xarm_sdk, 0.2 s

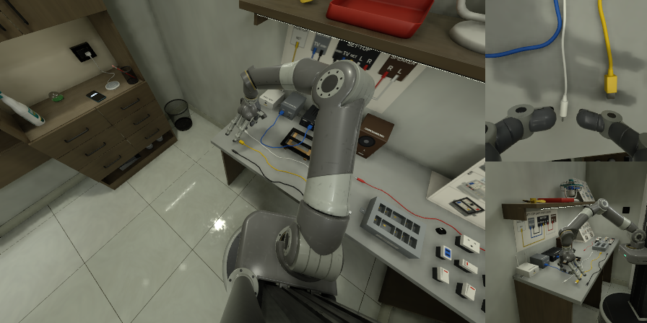R 634 247 65, -2 2 -100, -78 62 3, 22, tips 0 -23 158, 30 125 157, 0 22 160, -30 125 157. Base. Camera 7 169 742, 51 9 -86, 18 -98 0
arm.set_servo_cartesian([634.1, 246.8, 64.9, 178.4, 0.1, -128.4])
arm.set_gripper_position(121)
arm.move_thumb(0.0, -23.2, 157.7)
arm.move_index(30.3, 124.7, 157.0)
arm.move_middle(0.0, 21.8, 159.8)
arm.move_ring(-30.3, 124.9, 156.6)
base.move(0.0, 0.0, 0.0)

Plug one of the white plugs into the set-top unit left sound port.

arm.set_servo_cartesian([634.7, 249.1, 48.7, 178.1, -0.2, -129.4])
arm.set_gripper_position(123)
arm.move_thumb(0.0, -23.5, 157.7)
arm.move_index(30.3, 124.8, 157.1)
arm.move_middle(0.0, 21.9, 159.7)
arm.move_ring(-30.3, 125.2, 156.4)
